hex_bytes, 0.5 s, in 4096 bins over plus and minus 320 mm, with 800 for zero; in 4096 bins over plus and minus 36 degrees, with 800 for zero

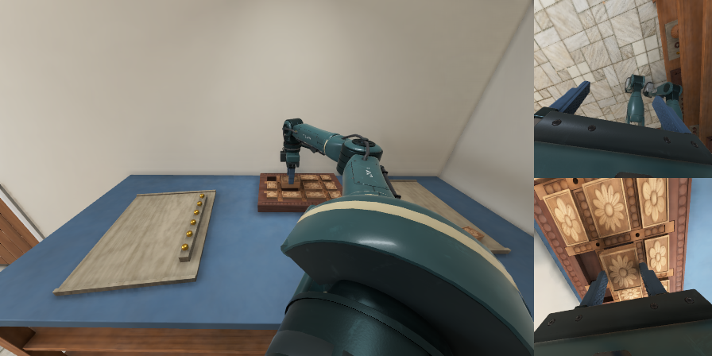R 98 386 679, 1 100 0, -1 0 -100, 56. L -379 324 -179, -1 100 0, 54 1 84, 110. Base. Head -57 30. Camera 472, 0 50 87, 100 0 0

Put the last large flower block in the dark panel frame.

8037FE8307FF7F37F992D800800800800800800000800800800800800
